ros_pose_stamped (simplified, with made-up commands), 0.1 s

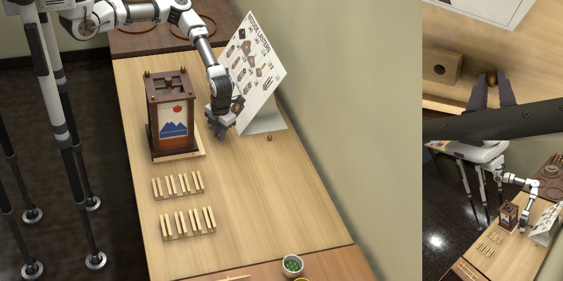R 662 -236 18, 0 -1 -100, 50 -86 1, 17. Base. Camera 294 -1493 1275, 18 69 -70, 97 -24 2
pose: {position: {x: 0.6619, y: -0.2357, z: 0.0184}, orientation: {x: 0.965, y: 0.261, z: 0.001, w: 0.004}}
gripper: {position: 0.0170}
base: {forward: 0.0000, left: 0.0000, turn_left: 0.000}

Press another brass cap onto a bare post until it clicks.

pose: {position: {x: 0.6621, y: -0.2398, z: 0.0543}, orientation: {x: 0.970, y: 0.242, z: 0.001, w: 0.004}}
gripper: {position: 0.0110}
